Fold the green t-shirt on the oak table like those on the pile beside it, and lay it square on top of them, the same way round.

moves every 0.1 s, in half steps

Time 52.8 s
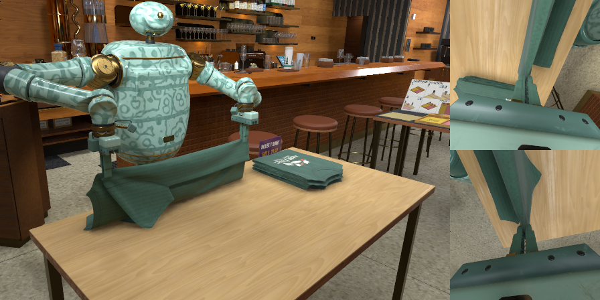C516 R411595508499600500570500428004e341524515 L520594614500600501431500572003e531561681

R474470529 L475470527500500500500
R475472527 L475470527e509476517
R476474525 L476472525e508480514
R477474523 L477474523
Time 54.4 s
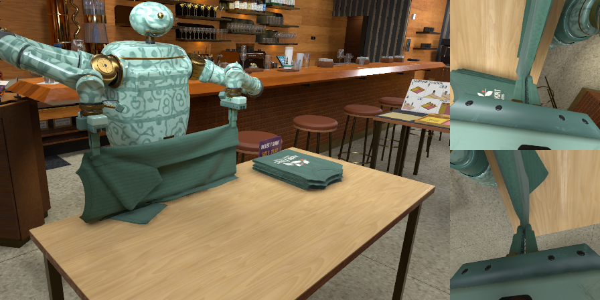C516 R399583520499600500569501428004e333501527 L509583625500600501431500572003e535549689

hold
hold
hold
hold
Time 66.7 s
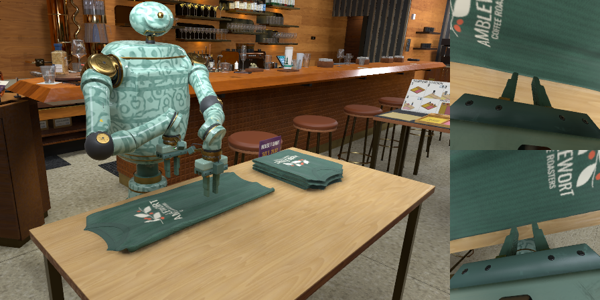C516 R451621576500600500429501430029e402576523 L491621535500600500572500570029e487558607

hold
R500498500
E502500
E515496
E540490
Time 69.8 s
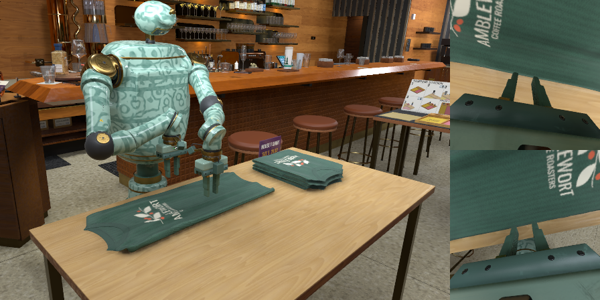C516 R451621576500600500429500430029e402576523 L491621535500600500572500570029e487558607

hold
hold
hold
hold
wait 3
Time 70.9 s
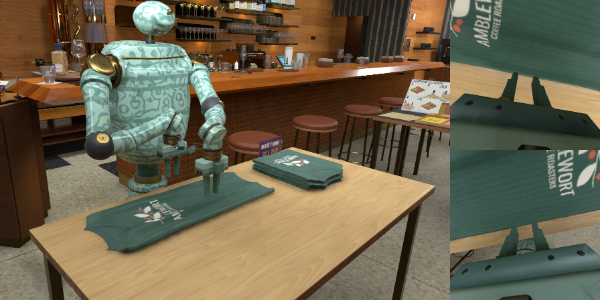C516 R451621576500600500429500430029e402576524 L491621535500600500572500570029e488560607

R513500510500494500500 L524500519500492500500 B500500482
R515498511500492500500 L525500523500492500500 B500500480
R515498511500492500500 L527500524500492500500 B500500480
R515498511500492500500 L526500522500492500500 B500500481
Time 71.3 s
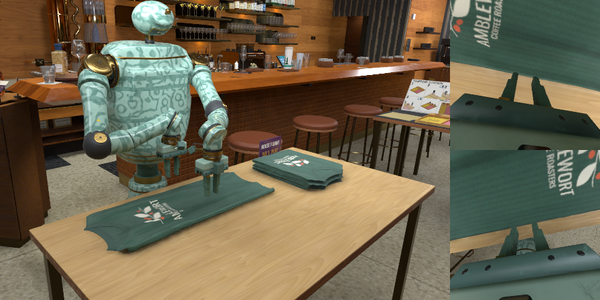C516 R451621576500600501428500430029e399577526 L491621536500600500572500570029e492564608

R514500509500492500500 L522500518500492500500 B500500483
R510500507 L518498513 B500500487
R507500504500498500500 L511498509500498500500 B500500492
R503498503500498500500
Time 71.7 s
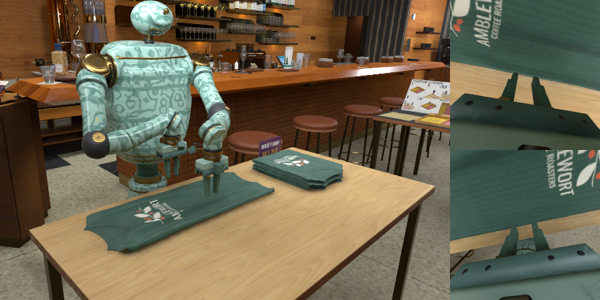C516 R451621576500600501428500430029e398577528 L491621535500600500572500569029e495566607

hold
hold
hold
R500506500500500500531 L500506500500500500531
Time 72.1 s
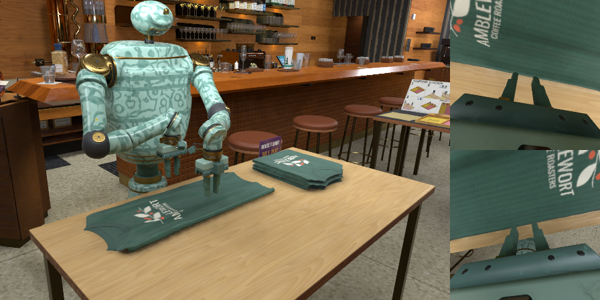C516 R451621576500600501429500430032e398577528 L491621535500600500572500570029e495566607

R499514501 L499512501
R499520501 L499518501
R499524501 L499522501
R500528500 L499526501
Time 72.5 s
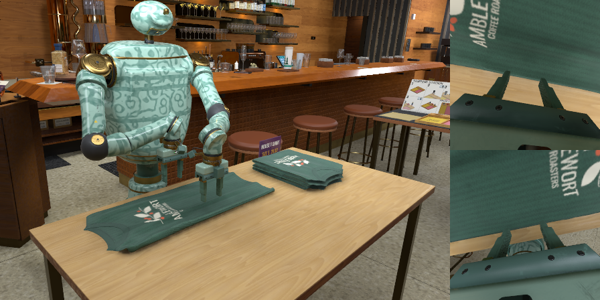C516 R451626576500600501429500430060e396579529 L491625535500600500572500570060e494567607

R499530501 L497528500
R499532501 L499530499
R499530501 L499528499
R500528500499502499500 L500526500
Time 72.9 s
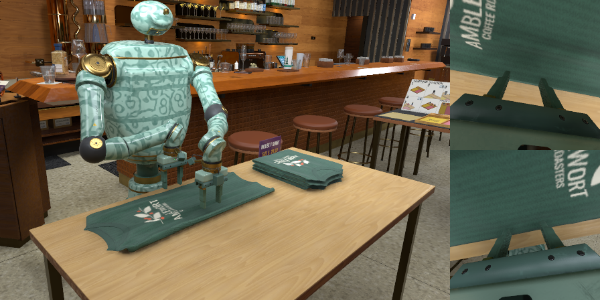C516 R451632576500600501429500430060e394582532 L491632535500600500572500570060e492567607

R499526501 L499524501
R499522501 L499520501
R499516501 L500514500
R500508500 L500508500
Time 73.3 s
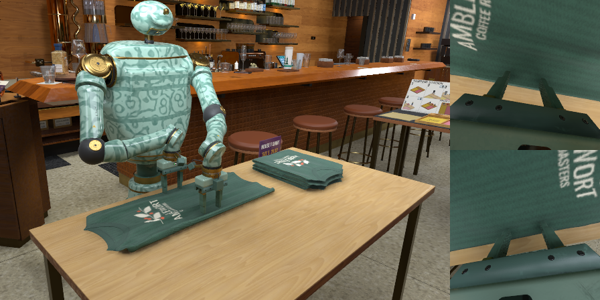C516 R451637577500600500428500431060e392584534 L491636535500600500572500570060e490567606

hold
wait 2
R500500500 L499500501
R500504500 L499504501
R499506501 L500506500
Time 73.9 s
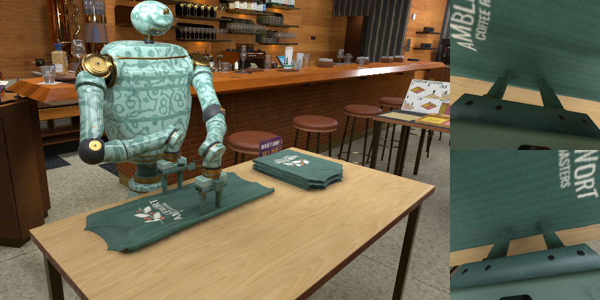C516 R451637576500600500428500431060e392584534 L491636535500600500572500570060e490567606

R499506501 L500506500
R500504500 L500506500
R500504500 L500506500
R499506501 L500506500
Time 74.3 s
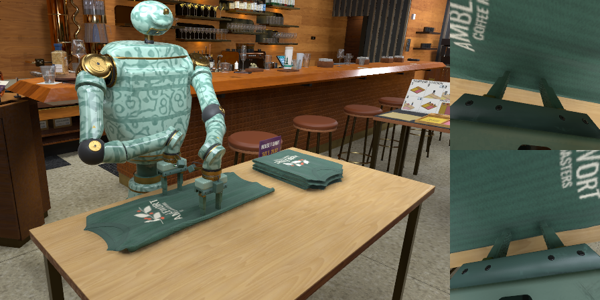C516 R451638576500600500428500431060e392585534 L491638535500600500572500570060e489567606

R499506501 L499506501
R500506500 L499506501
R500506500 L499506501
R500506500 L500506500
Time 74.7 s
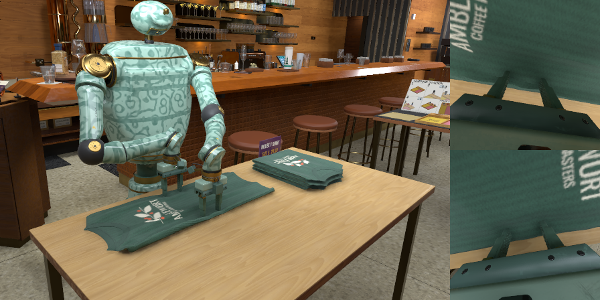C516 R451640577500600500428500431060e391585535 L491639535500600500572500569060e488567605

L500506500
hold
R500506500
hold
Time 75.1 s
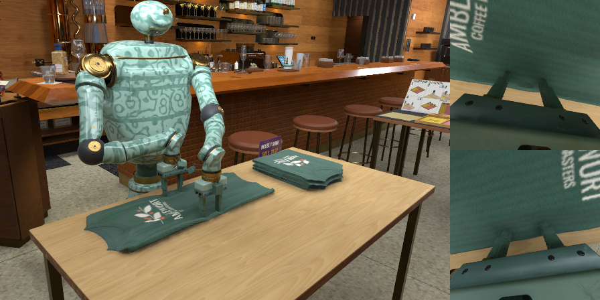C516 R451640576501600500428501431060e391585535 L491640535500600500572500569060e488566605

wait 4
L501506501
hold
R500504500
hold
hold
hold
R500504500499500501497 L500506503500500500497
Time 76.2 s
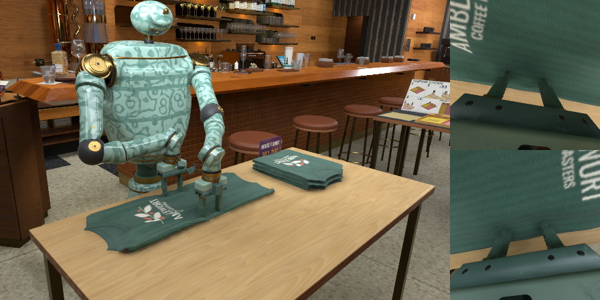C516 R451640577501600500428500431060e391585535 L491640535500600500572500569060e488566605

hold
R500506500500500500497
L501506501500500500496
R499504499500500500497 L501506501500500500508
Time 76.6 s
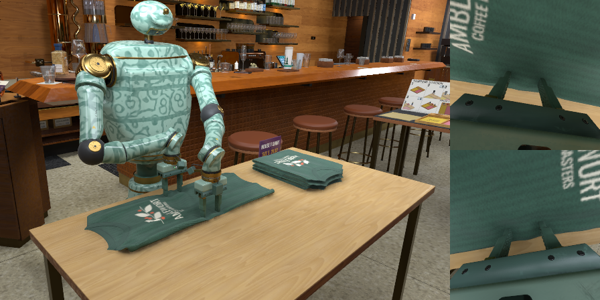C516 R451640577501600500428501431053e391585535 L491640535500600500572500569056e488566605

L500506503501498501497
R499506499499500501497
L501506501500500500497
R499504499499500501497
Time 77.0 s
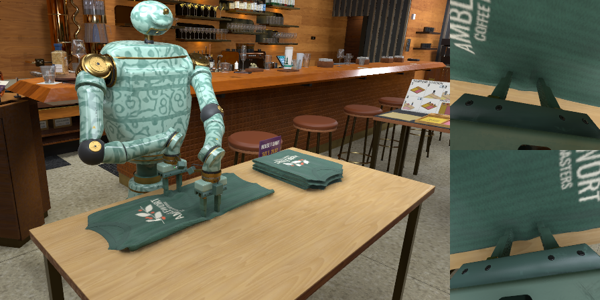C516 R451640577501600500428500431048e391585535 L491640535500600500572500569051e488566605

L500506503500500500497
R499506499501500501497
L501506501501500501497
R499506499500500500497
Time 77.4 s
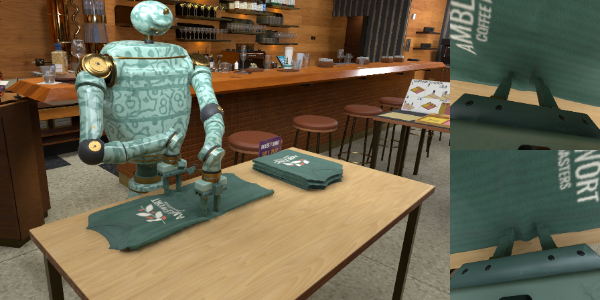C516 R451640577500600501428501431042e391585535 L491640535500600500572500569046e488566605

L500506503500500500497
R499506499499500501497
L501506501500500500497
R499504499499500501497
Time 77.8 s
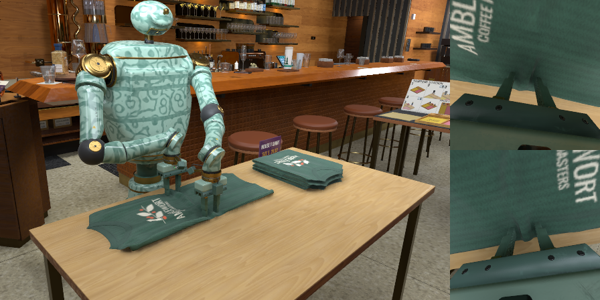C516 R451640577500600500428500431038e391585535 L491640535500600500572500569041e488566605

L500506503500498500497
R499506499500500500497
L501506504501500501497
R499506499500500500497 L500506503
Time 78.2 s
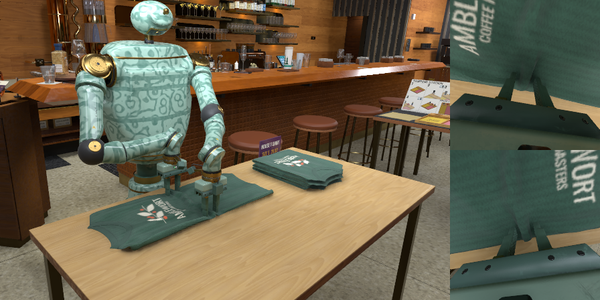C516 R451640577500600500428500431035e391585535 L491640535500600500572500570036e488567605

L501506501500500500497
R499504499499500501497
L500506503500500500497
R499506499500500500497
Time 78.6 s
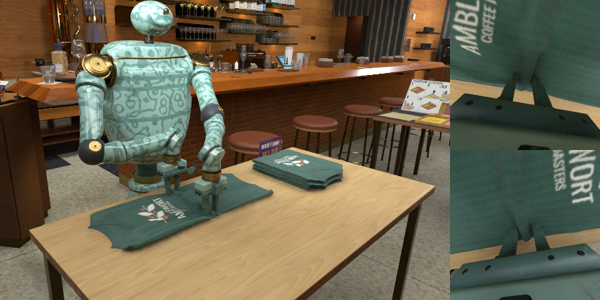C516 R451640577500600500428500430028e391585535 L491640535500600499572500569031e488567605

L500506503503500500497
R499506499499500501497
L501506501500500500497
R500506500500500500497
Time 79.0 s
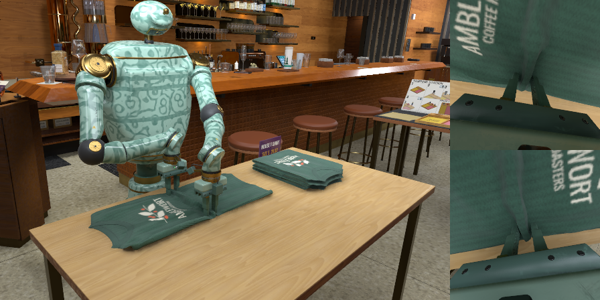C516 R451640577500600500428500430023e392585535 L491640535500600500572500569027e487566605

R499506499500500500500 L500506503500500500497
R499504499500500500497
L501506501501498501497
R499506499499500501497
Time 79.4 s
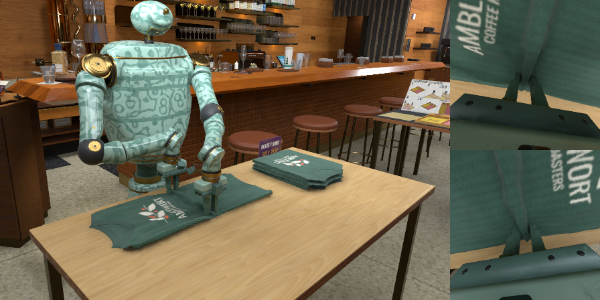C516 R451640577501600500428500431019e391585535 L491640535500600500572500570022e487566605

R499506499 L501506504500500500497
R499506499500500500497
L501506501500500500497
R499504499500500500497
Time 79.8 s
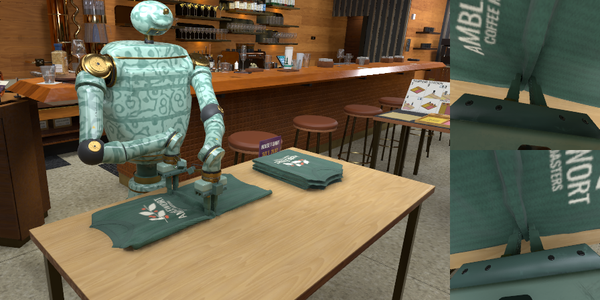C516 R451640577501600500428501430015e391585535 L491640535500600500572500570018e488566605

L500508503501500501497
R499506499500500503497
L501506504500500500497
R499506499500500500497
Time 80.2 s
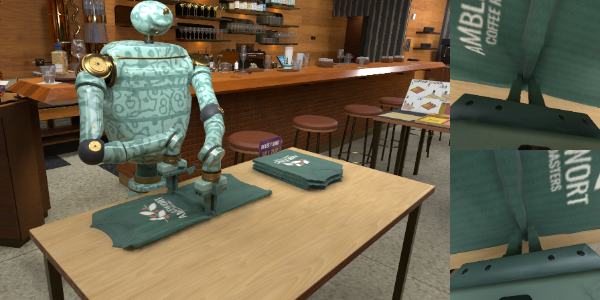C516 R451640577500600500428500430011e391585535 L491640535500600499572501569014e488566605

L501506501501500499497
hold
R500504500
L500506503500500500497
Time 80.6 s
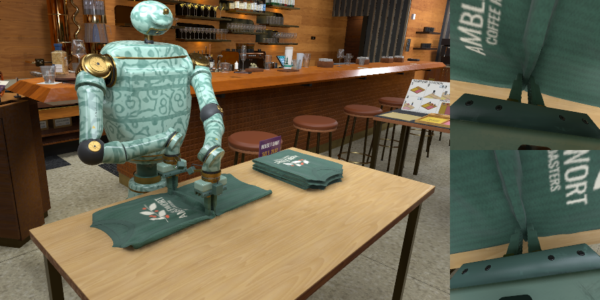C516 R451640577501600500428501430011e391585535 L491640535501600500572500569012e487566605

R500506500
R499506499
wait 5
R499504499
hold
hold
R500506500
hold
hold
hold
hold
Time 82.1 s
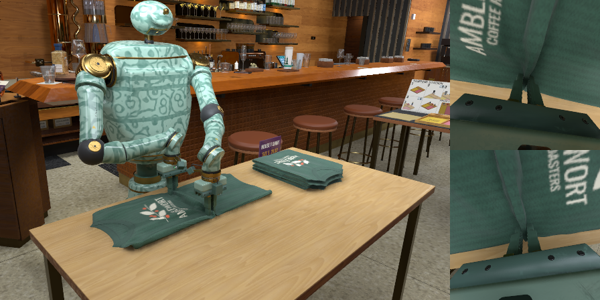C516 R451640577500600500428501430011e391585535 L491640535501600500572500569011e488566605

R499504499499500501496 L501508501501498501496
L501506501
R500498500500500500497 L500500503
R500490500 L500492503500500500497
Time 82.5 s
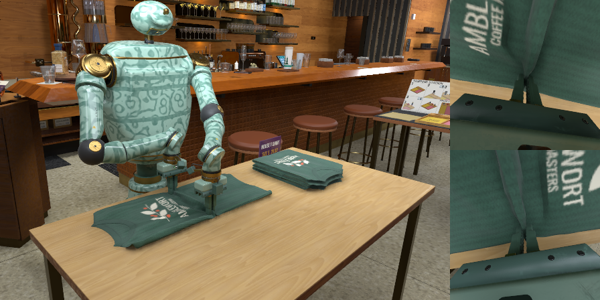C516 R451639577500600500428500430007e392585535 L491639535500600500572500570006e487566605

R500482500 L501482501
R500474500 L501474501
R499470501 L501470501
R499466501 L501466501
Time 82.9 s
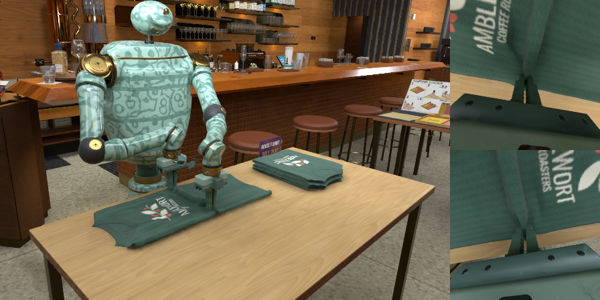C516 R451634577500600500428500430007e393583533 L491634535500600500572500570005e490567606

R500464500 L500464500
R500462500 L500462500
R500462500 L501460501501500501500
R499462501 L501460501
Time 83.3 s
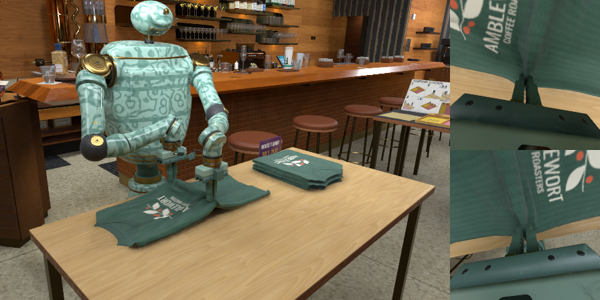C516 R451627576501600500428500430007e395580530 L491627535500600500572500570005e493567607

R499464501500500503500 L500462500
R499464501 L500464500
R500468500 L500468500
R500472500 L500472500
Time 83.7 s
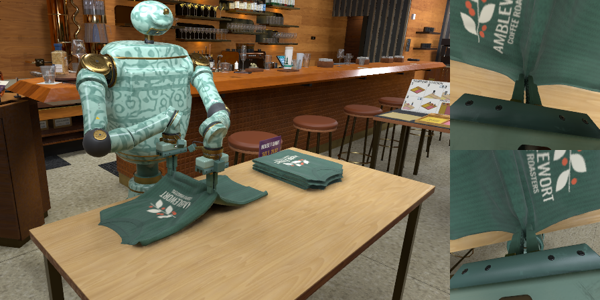C516 R451619576500600500428500430007e399575527 L491618535500600500571500570005e494566607

R500478500 L500476500
R499482501e508492497 L500482500
R499490501 L500490500
hold
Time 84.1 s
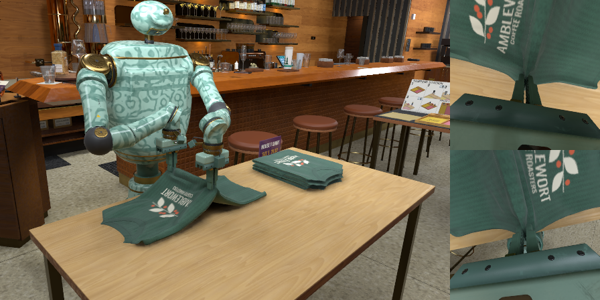C516 R451616576499600500428500430007e401573525 L491615535500600501572500570005e495565607

L499498501
hold
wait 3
R501496501e504490496 L500496500
R501488501e510466487 L500488500e501488501
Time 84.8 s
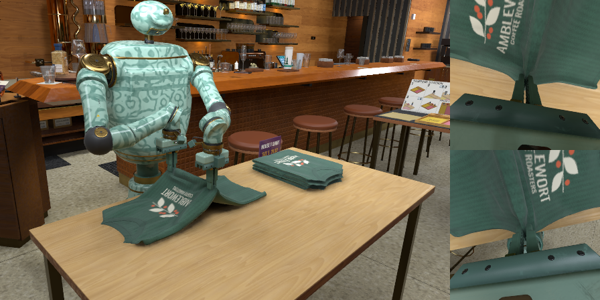C516 R451615576499600500428500430007e401572525 L491615535500600501571500570005e495565607

R499478501e511446483 L500478500e500476503
R499468501e508436486 L499468501e497466503
R500460500e508428489 L499460501e494458503
R500454500499500499500e508424489 L499454501e493454502
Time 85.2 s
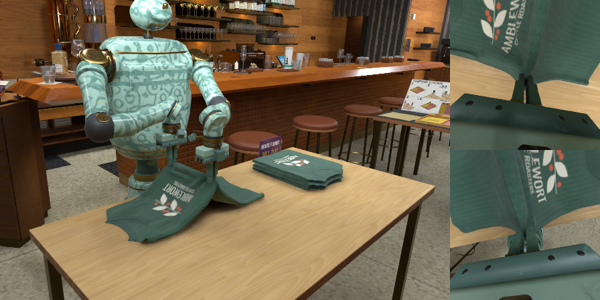C516 R451609576499600500428499430007e404559522 L491609535500600500571500570005e494558607

R500450500e510422490 L499450501e493454502
R499454501e506432494 L499454501e494456503
R499460501e501442499 L500460500e494456503
R499460501e500444500 L500460500e493456502
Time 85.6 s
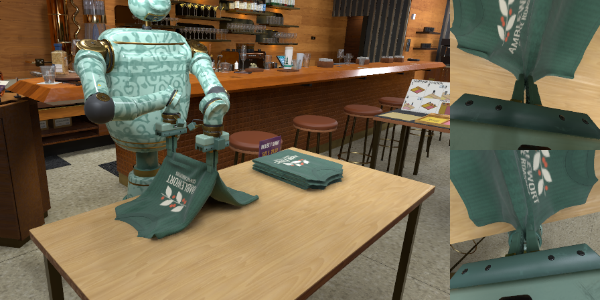C516 R451600577500600499428499430007e405544520 L491599535500600501572500570005e493548607

R500460500e500446500 L500460500e493456502
R500462500e499448501 L499464501e494458503
R500460500e500446500 L500462503e494458503
R500460500e500446500 L500458500e494456503
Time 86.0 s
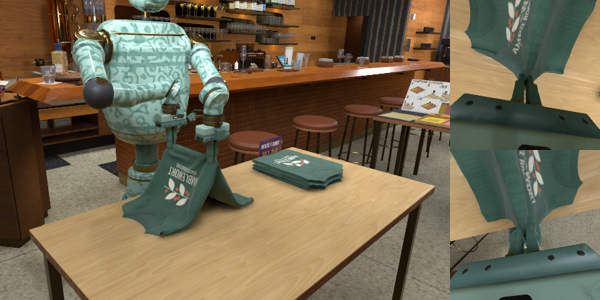C516 R451591576500600499428499430007e405533520 L491591535500600501571500570005e491538607

R499460501e500448500 L500460500e493458502
R499462501e500450500 L500462500e493458502
R500462500e500450500 L499462501e496458501
R500462500e501450501 L499460501e496458501
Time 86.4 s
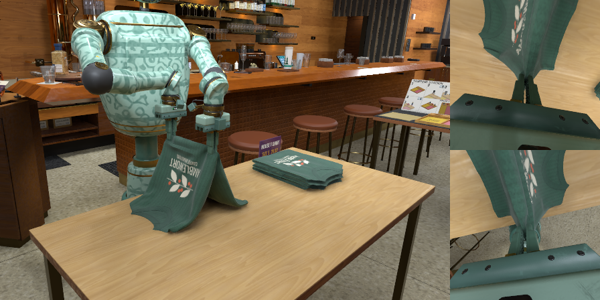C516 R451583576500600499428499430007e406522520 L491583535500600501572500570005e490529607

R500460503e501450501 L500460500e496458501
R500460503e501450501 L500462500e494460500
R500462500e500450500 L500462500e496460501
R500462500e500452500 L499462501e496460501
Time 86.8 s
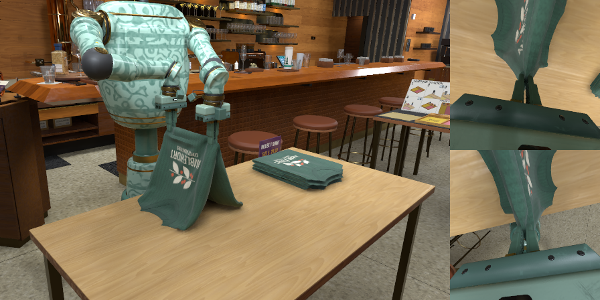C516 R451575577500600499429499430007e406512520 L491575535500600500571500570005e489520607

R500460500e500448500 L499458501e496460501
R499460501e500450500 L499460501e496460501
R499460501e501450499 L500462500e496460501
R499464501e503454500 L500464500e496462501
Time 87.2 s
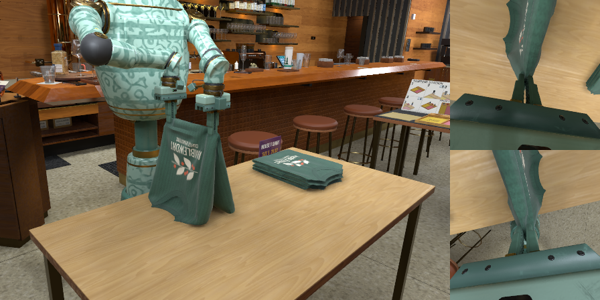C516 R451567577500600499428499430007e406501520 L491566535500600501571500570005e488512607

R500464500e503454500 L500462500e496462501
R500462500e503450500 L499462501e496462501
R499460501e503448500 L499462501e496460501
R499460501e503448500 L499460501e494460500
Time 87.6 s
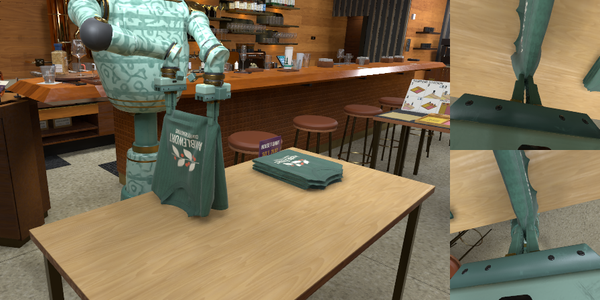C516 R451559576500600499429499430007e407491520 L491558535500600501571500570005e487504607

R501460501e506446500 L500460500e494460500
R501464501e506448500 L500464500e494462500
R499472501501500501500e504454501 L500472500e494464500
R500480500e503464500 L499482501e496474501
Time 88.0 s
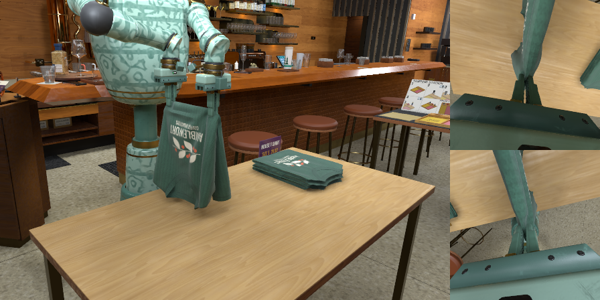C516 R451552577499600500429499430007e408480520 L491551535500600500571500570005e486495607

Re503476500 Le496490501
hold
hold
hold
